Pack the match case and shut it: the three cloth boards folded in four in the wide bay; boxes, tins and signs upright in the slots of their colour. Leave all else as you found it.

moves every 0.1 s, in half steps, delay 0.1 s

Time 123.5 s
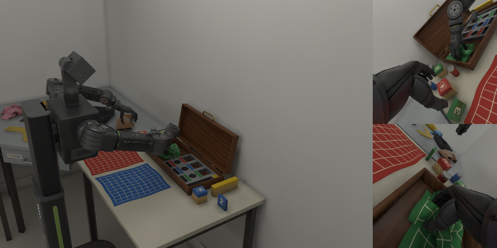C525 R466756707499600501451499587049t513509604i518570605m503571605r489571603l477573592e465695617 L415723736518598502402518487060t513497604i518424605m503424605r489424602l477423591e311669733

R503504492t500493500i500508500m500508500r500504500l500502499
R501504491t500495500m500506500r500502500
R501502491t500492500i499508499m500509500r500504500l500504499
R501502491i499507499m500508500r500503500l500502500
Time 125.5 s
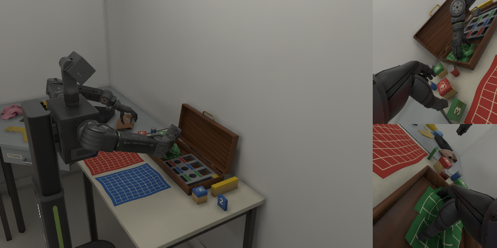C525 R469756702499600501451499587081t513490603i518591603m503594605r489590602l477586587e467695613 L415723736518598502402518487060t513497604i518424605m503424605r489424602l477423591e311669733

Ri500498501m500496501
Rm500495501
hold
Rm500495501
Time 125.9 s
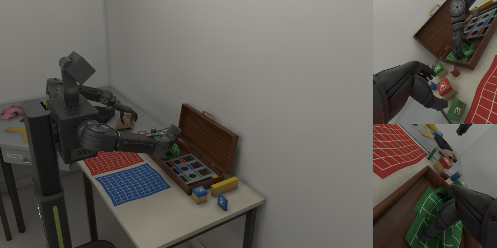C525 R469756703499600501451499587081t513490603i518589604m503592605r489590602l477586587e467695613 L415723736517598502402518487060t513497604i518424605m503424605r489424602l477423591e311669733

Rm500495501
Rm500494501
R499500494497500498500t500501501i500499501m500492501r500499500
R498496496493500496500
R498494496492500495500t500502501i500497501m500491501r500498500l499500500
R497492498490500494500i500495502m500495501l500498501
R498494496492500495500t500510502i500492502r500493500l500495503
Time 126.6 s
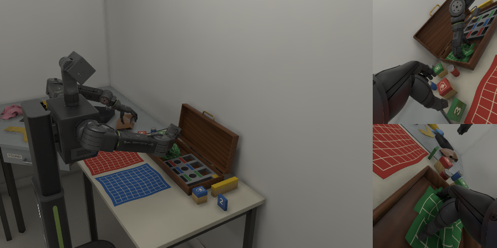C525 R469756702501600499451502587081t513491604i518588605m503588605r489588602l477586587e467694613 L415723736517598502402518487060t513497604i518424605m503424605r489424602l477423591e311669733

R498496492493500496500t500517503i500489502m500496500r500492500
R501498487t500514503i500492501l500497501
R505498484t500498499i500503499r501500500l500501500
R507500485498500499500t500495498i500506498m500497500r500499500l499500500
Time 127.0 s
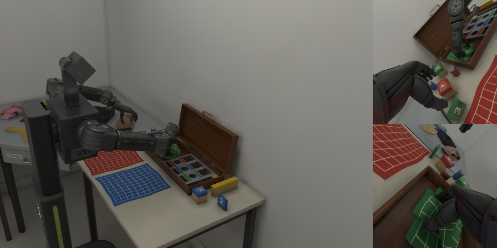C525 R468755702503600495451506587063t513504607i517577608m503583606r489581602l477581589e467693614 L415723736518598502402518487060t513497604i518424605m503424605r489424602l477423591e311669733

R507500485t500494498i500506498m500497500l499500500
R507500485t500499499i500498498m500495500r500496500l500499501
R505500484498500499500t500499500i500502499m500499500r500498500l501499501
R505500484t500506501i500502500m500499500
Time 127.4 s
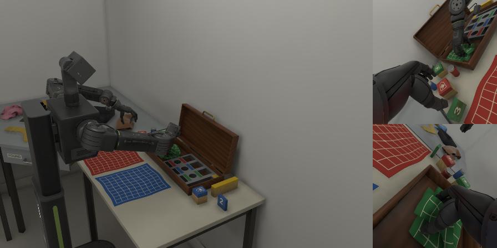C525 R470755700503600494451507587069t513499605i517581607m503580605r489579602l476581589e468693612 L415723736518598502402518487060t513497604i518424605m503424605r489424602l477423591e311669733

R505500484t500503500i500502499m500496500r500497500l500497501
R505500484i501494499m500495500r500496500l500495502
R505500484i501490499m500495500r500496500
R504500486498500499500t500502499i500489500m500495500r500495500l500496500
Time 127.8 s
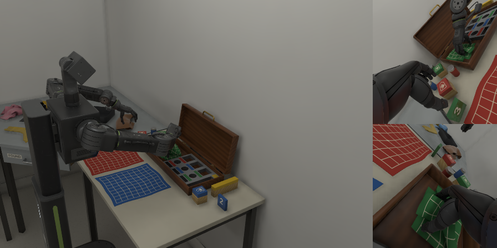C525 R471755697504600494451507587063t513503605i518579605m503577605r489575602l477575592e470693610 L415723736517598502402518487060t513497604i518424605m503424605r489424602l477423591e311669733

R504500486i500494500m500495500r500496500l500497500
R504500486t500503500i500494500m500495500r500495500l500496500
R507500485t500505500i500495500m500495500r500496500
R507500485t500505500i500494500m500495500r500495500l500496500
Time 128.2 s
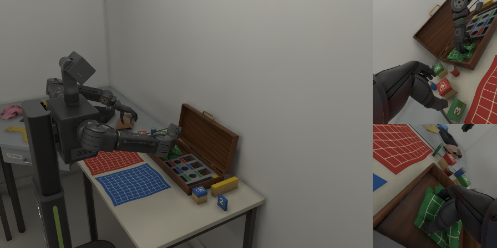C525 R471755696504600493451508587055t513505604i518572605m503572605r489571602l477571592e470693608 L415723736518598502402518487060t513497604i518424605m503424605r489424602l477423591e311669733

R507500485t500505500i500495500m500495500
R505500484498500499500t500505500i500495500m500495500r500495500l500496500
R505500484t500505500i500495500m500495500l500497500
R505500484t500504500i500495500m500495500r500495500l500496500e506492494
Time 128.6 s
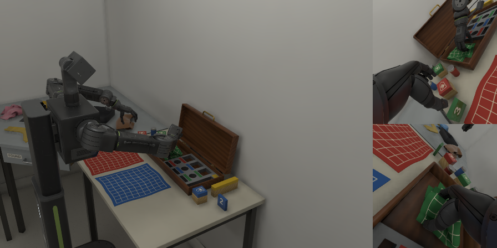C525 R473755694504600493451509587042t513511604i518566605m503566605r490565602l477567592e471693606 L415723736517598502402518487060t513497604i518424605m503424605r489424602l477423591e311669733

R505500484t500504500i500495500m500495500l500497500
R505500484t500504500i500495500m500495500r500495500l500496500
R504500486t500504500i500495500m500496500l500496500
R504500486t500504500i500495500m500495500r500496500l500496500
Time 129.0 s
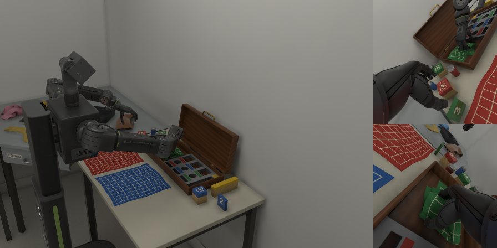C525 R474755692505600492451509587033t513516604i518562605m503561605r490561602l477563592e472692605 L415723736517598502402518487060t513497604i518424605m503424605r489424602l477423591e311669733

R507500485498500499500t500504500i500495500r500497500l500496500
R506500487t500505500
Rt500502500i500498500r500496500l500496500
Rt500509498i500495499m500497499r500494500l500494500
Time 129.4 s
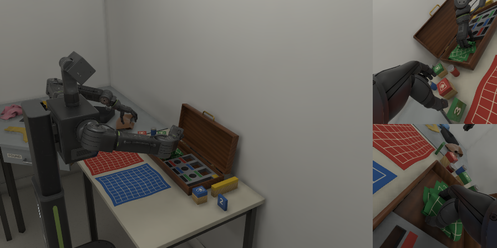C525 R475755690505600492451510587024t513520605i518557605m503556605r490557602l477558592e473691603 L415723736518598502402518487060t513497604i518424605m503424605r489424602l477423591e311669733

Rt501516495i500491497m500494498r500494500l500494500
Rt501517495i499490497m500494498
Rt501511497r500497500l500498500
Rt500502500i500498500m500498500l500498500
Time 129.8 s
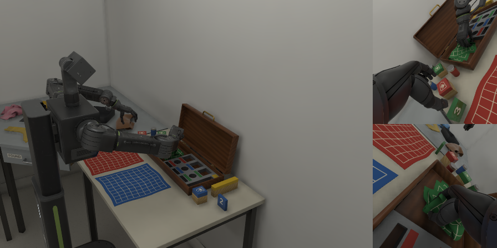C525 R475755689505600492451510587005t514533601i518550603m503552604r490551602l477552592e473691603 L415723736517598502402518487060t513497604i518424605m503424605r489424602l477423591e311669733

Rt500498501i500499501r500497500l500498500
Rt500497501i500500501m500499501l500498500
R499496497t500496502r500497500l500498500
R499486497503500502500l500498500
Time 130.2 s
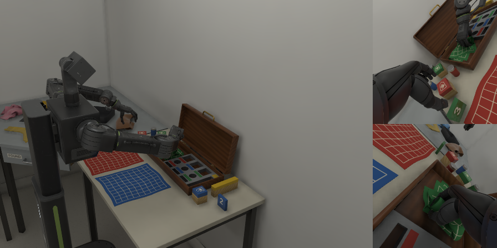C525 R475755689505600492451510587006t513532602i517549604m503550604r489548602l477550592e473691603 L415723736518598502402518487060t513497604i518424605m503424605r489424602l477423591e311669733

R499478497505500503500t500497501l500498500
R499472497508500505500r500498500l500498500
R499470497508500505500m500499500
R499470497508500505500
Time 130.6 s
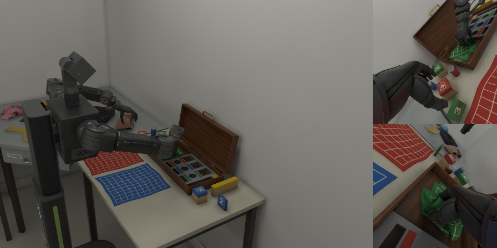C525 R475752690503600494451506587009t513528604i517550604m503550605r489546603l477547592e474691601 L415723736517598502402518487060t513497604i518424605m503424605r489424602l477423591e311669733

R498470496508500505500
R499470497508500505500
R499474497507500504500t500499501
R499482497
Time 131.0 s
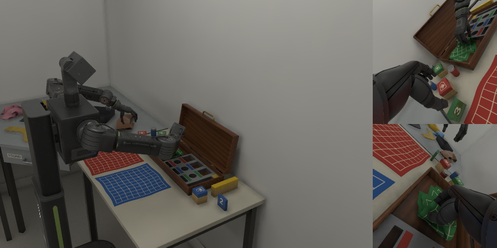C525 R475747690500600499451501587009t513528604i517550604m503549605r489545603l477547592e475690599 L415723736517598502402518487060t513497604i518424605m503424605r489424602l477423591e311669733

hold
Rr500499500l500499500
hold
hold
R496502502i500500501
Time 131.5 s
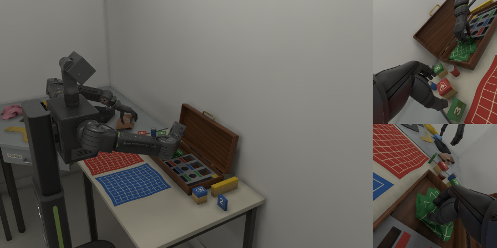C525 R475746690499600500451500587010t513527605i517550604m503549605r489544603l476546592e475690598 L415723736517598502402518487060t513497604i518424605m503424605r489424602l477423591e311669733

R494506510i501501501m500502501r500504500l500503500
R493510515t500497500i501505501m500506501r500507499l500509500
R492510516t500499500i500503500m500504500r500507499l500507500
R492510516t500496500i500506500m500506500r500508500l500509500
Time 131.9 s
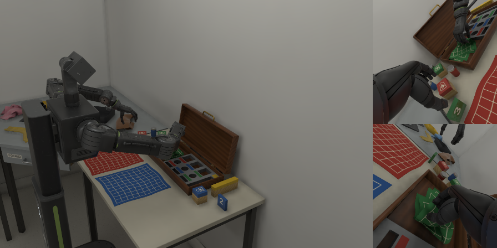C525 R474747692499600500451500587014t513526605i518552606m503552605r489548602l476551592e475690600 L415723736517598502402518487060t513497604i518424605m503424605r489424602l477423591e311669733

R490510515t500499500i500501500m500501500l500504500
R494506510t500495500i500505500m500505500r500508500l501507500
R497502505m500504500
R497500501r500504500
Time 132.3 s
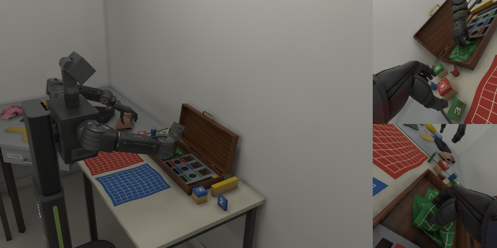C525 R473749694499600500451500587021t513522605i518556605m503556605r489557602l477558592e473692603 L415723736517598502402518487060t513497604i518424605m503424605r489424602l477423591e311669733

Rl500502500
hold
Rt500498500i500502500m500501500r500501500l500502500
R498498499t500497500i500503500m500502500r500502500l500502500
Ri500502500m500502500
hold
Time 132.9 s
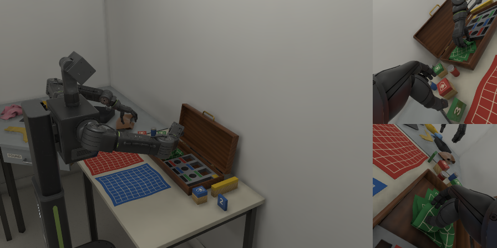C525 R473749695499600500451500587029t513519605i518560605m503560605r489560602l477562592e473692604 L415723736517598502402518487060t513497604i518424605m503424605r489424602l477423591e311669733

Rt500498500i500501500m500502500r500502500l500502500
Rt500497500i500502500m500503500r500503500l500503500
R498498499
Ri500502500
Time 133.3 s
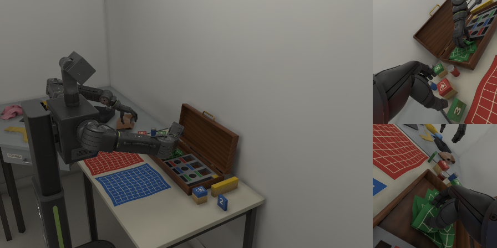C525 R472749695499600500451500587034t513516605i518562605m503563605r489563602l477565592e473692604 L415723736517598502402518487060t513497604i518424605m503424605r489424602l477423591e311669733

Rt500498500i500502500m500501500r500501500l500502500
Rt500498500i500503500m500502500r500502500l500503500
Rt500498500r500502500
hold
Rt500498500i500502500m500502500r500502500l500501500
R498498499t500497500i500502500m500503500r500503500l500502500
Ri500502500
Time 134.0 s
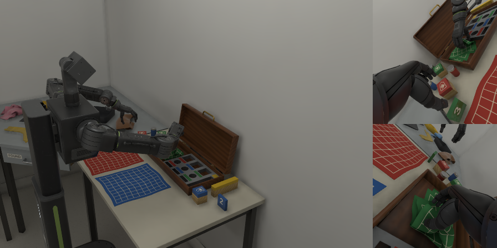C525 R472749695499600500451500587041t512513605i518566605m503566605r489566602l477568592e473692604 L415723736517598502402518487060t513497604i518424605m503424605r489424602l477423591e311669733

hold
Rt500498500i500502500m500502500r500502500l500502500
Rt500497500i500503500m500502500r500503500l500502500
R498500499r500502500l500502500
hold
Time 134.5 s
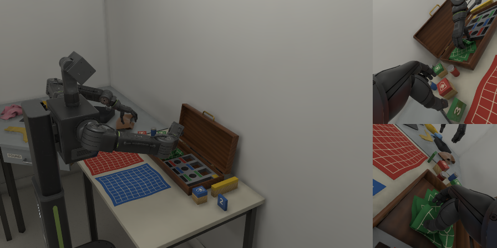C525 R472749695499600500451500587047t512510605i518569605m503569605r489570602l477572592e473692604 L415723736517598502402518487060t513497604i518424605m503424605r489424602l477423591e311669733

R498498499
R497490498500504500500
R493482496500506500500
R490476496501508498500
